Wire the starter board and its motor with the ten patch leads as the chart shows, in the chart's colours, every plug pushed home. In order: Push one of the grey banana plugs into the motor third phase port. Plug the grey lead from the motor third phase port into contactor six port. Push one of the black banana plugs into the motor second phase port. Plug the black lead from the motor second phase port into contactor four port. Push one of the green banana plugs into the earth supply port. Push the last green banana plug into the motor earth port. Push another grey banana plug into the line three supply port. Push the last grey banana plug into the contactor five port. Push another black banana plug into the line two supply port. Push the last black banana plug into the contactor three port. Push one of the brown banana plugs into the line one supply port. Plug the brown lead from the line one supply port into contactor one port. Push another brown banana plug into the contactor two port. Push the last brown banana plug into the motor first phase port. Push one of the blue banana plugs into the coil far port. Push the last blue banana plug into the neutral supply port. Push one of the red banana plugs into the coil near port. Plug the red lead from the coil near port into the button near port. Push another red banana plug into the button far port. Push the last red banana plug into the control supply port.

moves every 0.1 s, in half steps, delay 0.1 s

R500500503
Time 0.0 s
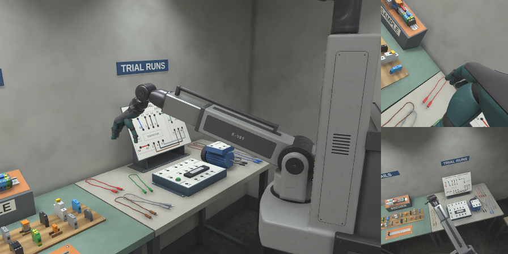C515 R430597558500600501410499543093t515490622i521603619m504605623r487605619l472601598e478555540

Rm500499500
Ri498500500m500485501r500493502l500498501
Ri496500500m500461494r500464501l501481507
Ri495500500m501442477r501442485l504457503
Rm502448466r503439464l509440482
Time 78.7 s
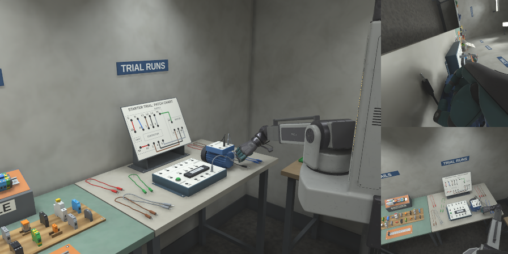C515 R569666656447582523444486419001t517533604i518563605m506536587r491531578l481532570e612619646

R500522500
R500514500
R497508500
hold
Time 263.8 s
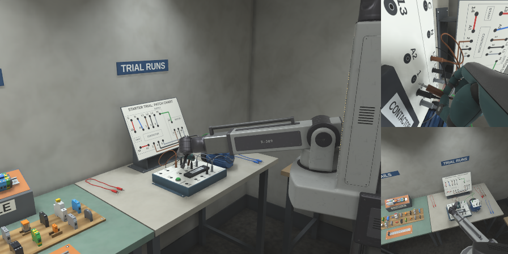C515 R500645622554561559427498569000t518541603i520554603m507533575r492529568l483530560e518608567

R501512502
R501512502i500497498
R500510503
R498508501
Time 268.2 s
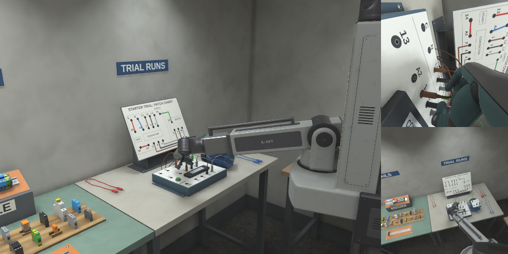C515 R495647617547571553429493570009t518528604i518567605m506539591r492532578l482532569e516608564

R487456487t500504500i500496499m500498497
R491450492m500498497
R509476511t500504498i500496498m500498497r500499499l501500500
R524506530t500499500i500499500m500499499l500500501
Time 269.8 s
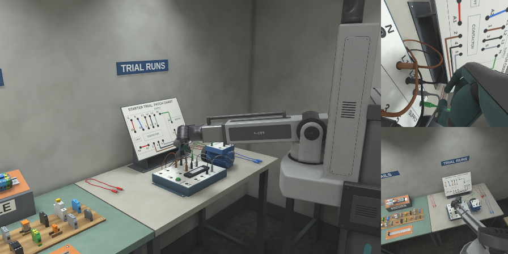C515 R493640642547571553429494570002t518533605i518562605m506537587r491531578l481532571e515601586

B522466500
B515477500
B507490500
hold
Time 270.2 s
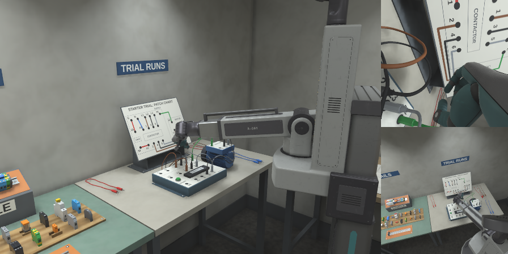C515 R491640658547571553429494571002t518533605i518562605m506537587r491531578l481532571e513601603

hold
hold
hold
R509466518497498500500
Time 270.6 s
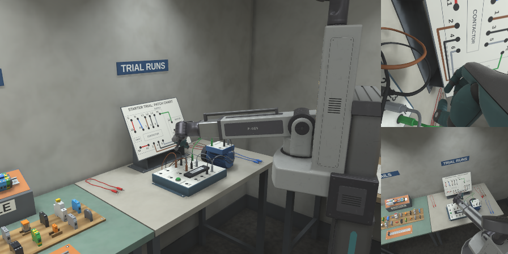C515 R491640657547571553429493570002t518533605i518562605m506537587r491531578l481532571e512601604

R522430534496494501500
R536416551487482500500
R544418564480470501500
R554434580474462500500
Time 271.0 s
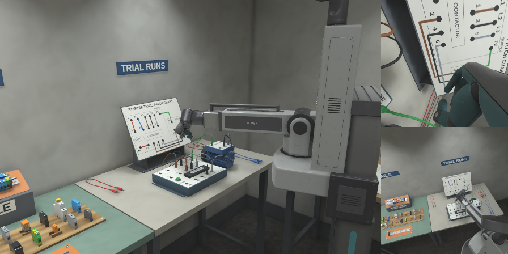C515 R496626665542574552423498564002t518533605i518563605m506537587r491531578l481532571e519589610

R564458592473458501500
R569484598471456503500
R570504600470456501500
R568522600470456501500
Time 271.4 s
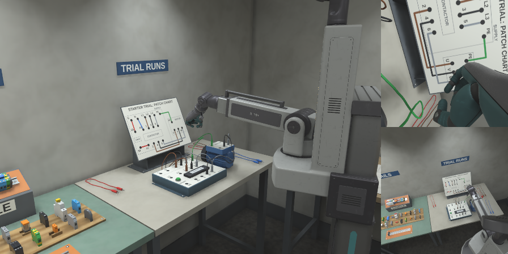C515 R510619684526585546407509537002t518533605i518563605m506537587r491531578l481532571e539575633

R565534599470456501500
R562542596471456503500
R563546593471456503500
R561548592472456500500
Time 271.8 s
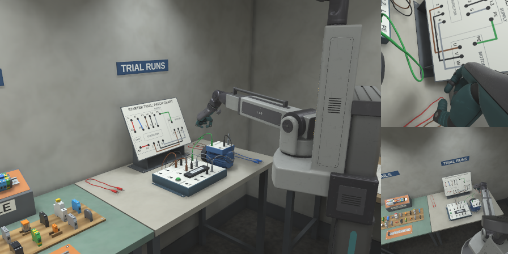C515 R524627704512594532401512502002t518533605i518563605m506537587r491531578l481532571e556577665

R560554590472456500500
R556562588470456501500
R555570584470458501500
R546578573472460500500
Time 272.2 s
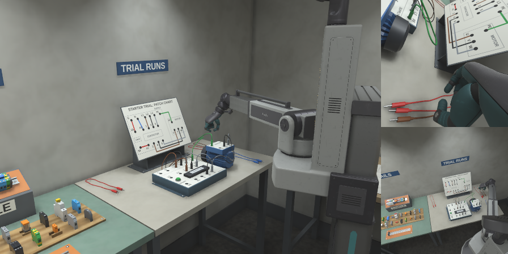C515 R537639723504599514406508468002t518533605i518563605m506537587r491531578l481532571e567586701

R538586559473462499500
R524586540480470498500
R512580521489482499500
R505568506494492499500
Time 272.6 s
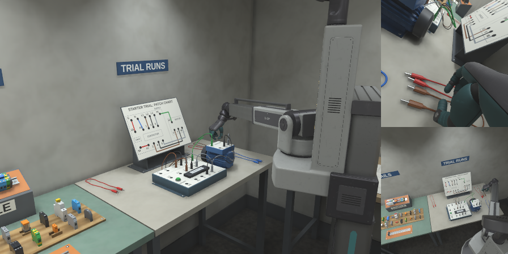C515 R544655733502600498416501446002t518533605i518563605m506537587r491531578l481532571e571603728

R500554500
R499530498
hold
R497500500
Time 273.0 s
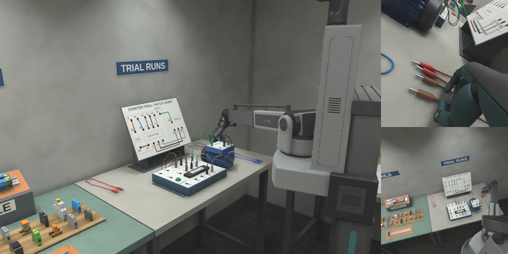C515 R545667734503600495418500443002t518533605i518563605m506537587r491531578l481532571e571614731

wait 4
R497498500
hold
hold
hold
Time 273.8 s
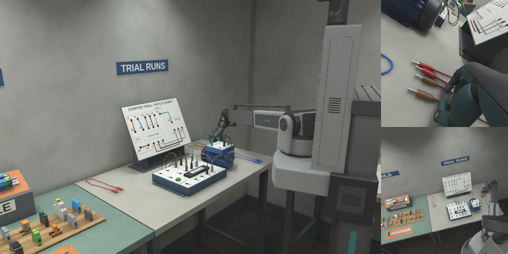C515 R545667734503600496418500443002t518533605i518563605m506537587r491531578l481532571e570614731

R507484505507498492500
R513472510510498484500
R517486512510498484500
R517506512510500487500
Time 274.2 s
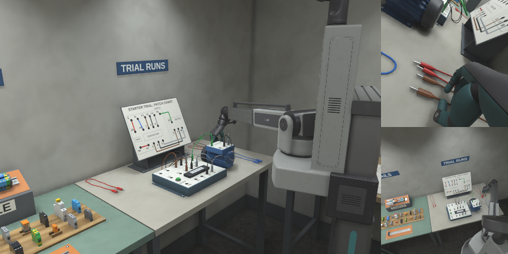C515 R547663736510600500419508442002t518533605i518563605m506537587r491531578l481532571e569610731

R511510507507500492500
hold
hold
hold
R494504489
